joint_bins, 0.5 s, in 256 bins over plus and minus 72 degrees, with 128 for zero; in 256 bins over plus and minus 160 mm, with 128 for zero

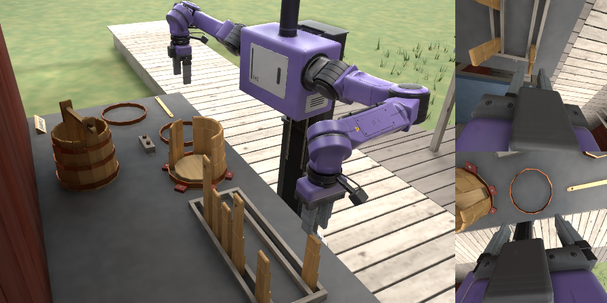R joints 136 77 67 138 -26 -121 111, 330 -249 1053, 0 0 -100, -16 -99 0, 94. L joints 144 79 38 80 -44 -114 -64, 462 576 1004, -1 -1 -100, -99 14 0, 30. Torso joints 731. Base. Camera 1002 1007 1595, -49 -70 -52, -82 57 1

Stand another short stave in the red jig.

128 128 128 128 128 128 128 255 122 129 125 129 122 141 121 81 128 128 128 128
